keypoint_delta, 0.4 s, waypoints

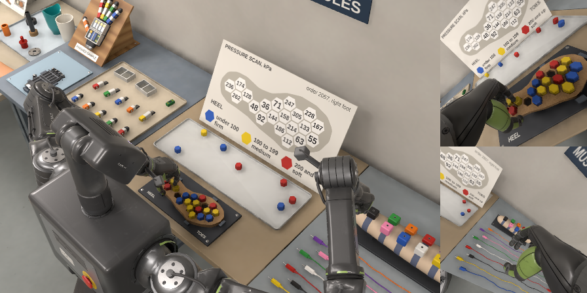R 229 1014 768, -15 98 -11, 70 18 69, 38, tips 15 21 124, 24 73 125, 6 73 125, -10 40 66, -21 39 59. L -216 1326 1129, 1 100 0, -71 1 -71, 20, tips 16 -22 125, 15 -71 126, 6 -44 74, -10 -40 66, -22 -39 59. Base. Camera 1373, -3 71 70, 100 4 0

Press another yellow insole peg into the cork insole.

R500500501503500503497499497t500500500i500501500m500500500r500500500l500500500 L498498499500499500494500493t500500500i500501500m500500499r500500500l501500500 B500500500
